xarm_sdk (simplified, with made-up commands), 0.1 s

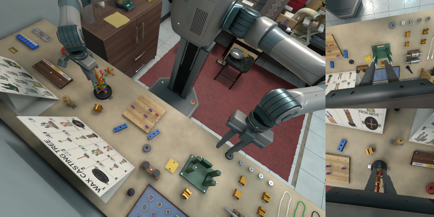R 658 -230 1012, -3 0 -100, 0 -100 0, 21. L 606 454 1120, 26 0 -97, 0 100 0, 35. Base. Camera 906 287 1696, -44 -18 -88, -58 81 12
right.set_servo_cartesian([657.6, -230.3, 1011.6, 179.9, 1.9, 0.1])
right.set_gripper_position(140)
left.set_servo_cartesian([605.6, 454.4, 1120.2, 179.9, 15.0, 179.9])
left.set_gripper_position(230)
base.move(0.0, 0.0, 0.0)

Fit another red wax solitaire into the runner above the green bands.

right.set_servo_cartesian([657.3, -229.2, 1011.1, 179.8, 2.0, -0.4])
right.set_gripper_position(233)
left.set_servo_cartesian([605.7, 454.5, 1120.1, 179.9, 15.0, 179.9])
base.move(0.0, -0.1, 0.0)
